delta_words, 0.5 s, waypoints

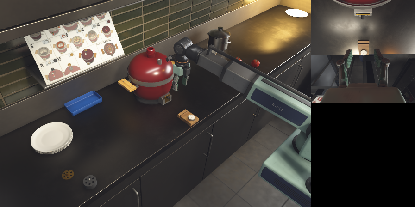R 127 838 1116, -1 100 0, 73 0 68, 60. Base. Camera 1028, 0 65 76, 100 0 0

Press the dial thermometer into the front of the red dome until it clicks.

R right 70 down 123 near 75 ccw 5
